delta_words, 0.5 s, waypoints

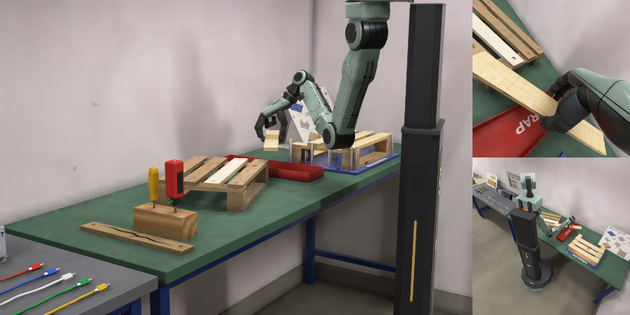R 143 494 2704, -1 100 -1, -100 -1 7, 49, tips 19 22 149, 31 90 150, 8 91 150, -13 51 67. Base. Camera 1496, 0 21 98, 100 0 0

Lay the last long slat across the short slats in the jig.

R right 119 up 1 away 168 tipaway 1 cw 16 tipright 1 close 15t502527494i499487498m500487496r500499500 B500500500
